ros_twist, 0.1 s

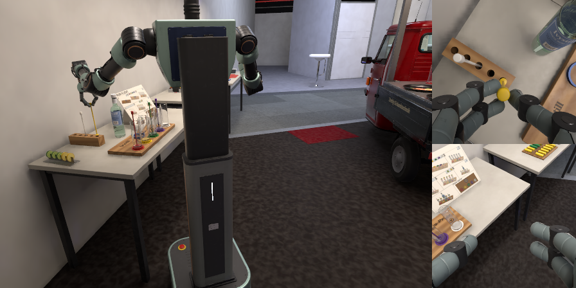R 580 -260 1298, 75 18 -64, 23 -97 0, 57, tips 0 -38 145, 12 37 146, -12 36 146. L 623 539 1074, 31 0 -95, -1 -100 0, 4, tips 0 13 146, 12 -12 148, -12 -6 146. Base. Camera -1095 251 1430, 89 -26 -38, -29 -96 -2

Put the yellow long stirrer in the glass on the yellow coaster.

right_twist: {linear: {x: 0.000, y: 0.000, z: 0.000}, angular: {x: 0.00, y: 0.00, z: 0.00}}
right_gripper: {position: 0.058}
right_thumb: {thumb_x: 0.000, thumb_y: 0.000, thumb_z: 0.000}
right_index: {index_x: 0.000, index_y: 0.000, index_z: 0.000}
right_middle: {middle_x: 0.000, middle_y: 0.000, middle_z: 0.000}
left_twist: {linear: {x: -0.058, y: 0.000, z: 0.184}, angular: {x: 0.00, y: 0.00, z: 0.00}}
left_gripper: {position: 0.000}
left_thumb: {thumb_x: 0.000, thumb_y: 0.000, thumb_z: 0.000}
left_index: {index_x: 0.000, index_y: 0.000, index_z: 0.000}
left_middle: {middle_x: 0.000, middle_y: 0.000, middle_z: 0.000}
cmd_vel: {linear: {x: 0.000, y: 0.000}, angular: {z: 0.00}}
